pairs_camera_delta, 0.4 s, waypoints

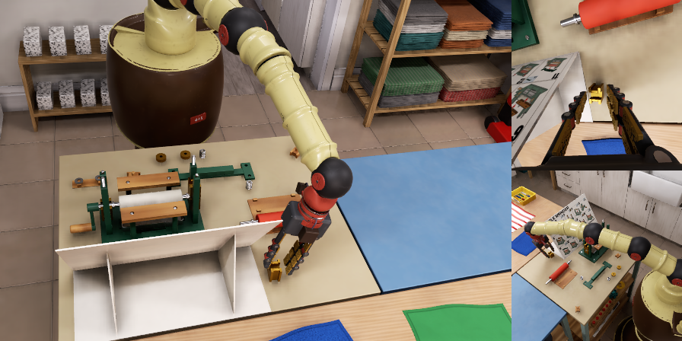R 56 211 1205, -35 70 62, 93 16 34, 42. Base. Camera 1017, 11 -73 -68

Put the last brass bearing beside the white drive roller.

position x=-5 y=+9 z=+8 rotation rx=-0.2 ry=+0.2 rz=-0.3 grip=-26 | base forward=+0 left=+0 turn_left=+0.0
